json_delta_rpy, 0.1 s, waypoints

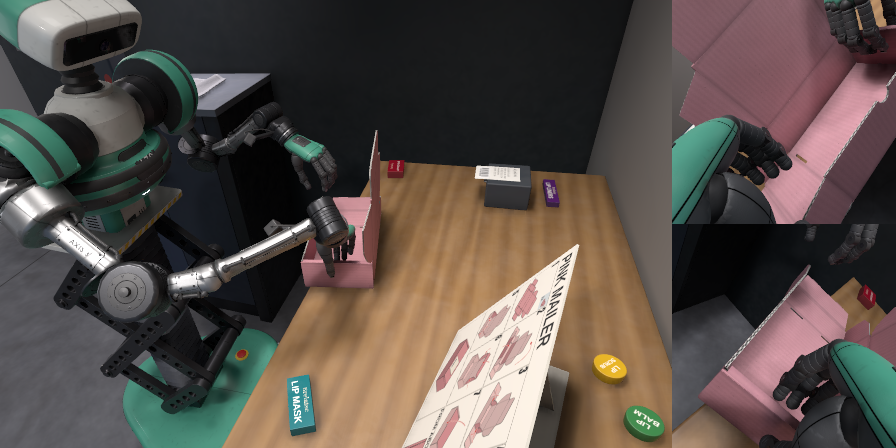R 515 -14 64, -1 3 -100, -23 97 3, 31, tips 15 23 124, 21 70 126, 4 70 125, -12 71 122, -27 72 109. L 411 237 114, 20 -5 -98, -92 34 -20, 47, tips 15 -16 124, 21 -77 125, 4 -78 125, -13 -78 122, -27 -80 109. Base. Camera 752 -673 649, -26 78 -57, 96 25 -9

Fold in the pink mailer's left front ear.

{"right": {"position": {"x": -1.5, "y": 1.8, "z": 17.7}, "rotation": {"roll": 0.0, "pitch": 0.1, "yaw": -4.2}, "grip": 0.32, "thumb": {"thumb_x": 0.4, "thumb_y": 0.7, "thumb_z": 0.0}, "index": {"index_x": 0.9, "index_y": 0.3, "index_z": 0.0}, "middle": {"middle_x": 0.0, "middle_y": -0.6, "middle_z": 0.0}, "ring": {"ring_x": 0.1, "ring_y": -0.6, "ring_z": 0.2}, "little": {"little_x": -0.1, "little_y": 0.1, "little_z": 0.0}}, "left": {"position": {"x": 0.2, "y": -0.7, "z": -0.1}, "grip": 0.48, "thumb": {"thumb_x": 0.1, "thumb_y": 0.2, "thumb_z": 0.0}, "index": {"index_x": 0.0, "index_y": -0.2, "index_z": 0.0}, "middle": {"middle_x": 0.0, "middle_y": -0.1, "middle_z": 0.2}, "ring": {"ring_x": 0.0, "ring_y": -0.3, "ring_z": 0.0}, "little": {"little_x": 0.0, "little_y": -0.2, "little_z": 0.0}}}
